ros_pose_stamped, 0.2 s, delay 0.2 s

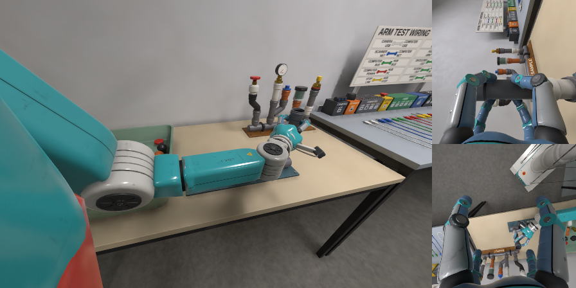R 487 -100 467, 0 0 -100, 0 100 0, 126, tips 0 -73 123, 72 0 123, 0 72 123, -72 0 123. L 624 166 185, 100 9 1, 7 -69 -72, 40, tips 0 25 122, 25 0 122, 0 -28 122, -29 0 122. Base. Head 43 33. Camera 142 61 397, 61 57 -55, 68 -73 0
right_pose: {position: {x: 0.4866, y: -0.0996, z: 0.4675}, orientation: {x: 0.000, y: -1.000, z: 0.000, w: 0.001}}
right_gripper: {position: 0.1261}
right_thumb: {thumb_x: 0.0000, thumb_y: -0.0726, thumb_z: 0.1232}
right_index: {index_x: 0.0724, index_y: 0.0000, index_z: 0.1233}
right_middle: {middle_x: 0.0000, middle_y: 0.0724, middle_z: 0.1233}
right_ring: {ring_x: -0.0724, ring_y: 0.0000, ring_z: 0.1233}
left_pose: {position: {x: 0.6241, y: 0.1659, z: 0.1853}, orientation: {x: -0.659, y: 0.244, z: -0.641, w: 0.308}}
left_gripper: {position: 0.0396}
left_thumb: {thumb_x: 0.0000, thumb_y: 0.0249, thumb_z: 0.1219}
left_index: {index_x: 0.0253, index_y: 0.0000, index_z: 0.1219}
left_middle: {middle_x: 0.0000, middle_y: -0.0281, middle_z: 0.1219}
left_ring: {ring_x: -0.0285, ring_y: 0.0000, ring_z: 0.1219}
base: {forward: 0.0000, left: 0.0000, turn_left: 0.000}
head: {pan: 0.749, tilt: 0.579}

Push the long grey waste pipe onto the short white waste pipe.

right_pose: {position: {x: 0.4864, y: -0.0996, z: 0.4676}, orientation: {x: 0.000, y: -1.000, z: 0.000, w: 0.002}}
right_thumb: {thumb_x: 0.0000, thumb_y: -0.0725, thumb_z: 0.1232}
right_index: {index_x: 0.0723, index_y: 0.0000, index_z: 0.1233}
right_middle: {middle_x: 0.0000, middle_y: 0.0723, middle_z: 0.1233}
right_ring: {ring_x: -0.0723, ring_y: 0.0000, ring_z: 0.1233}
left_pose: {position: {x: 0.6237, y: 0.1659, z: 0.1754}, orientation: {x: -0.660, y: 0.244, z: -0.641, w: 0.307}}
left_gripper: {position: 0.0248}
left_thumb: {thumb_x: 0.0000, thumb_y: 0.0038, thumb_z: 0.1119}
left_index: {index_x: -0.0056, index_y: 0.0000, index_z: 0.1045}
left_middle: {middle_x: -0.0030, middle_y: 0.0039, middle_z: 0.1044}
left_ring: {ring_x: 0.0030, ring_y: 0.0000, ring_z: 0.1050}
base: {forward: 0.0001, left: 0.0000, turn_left: 0.000}
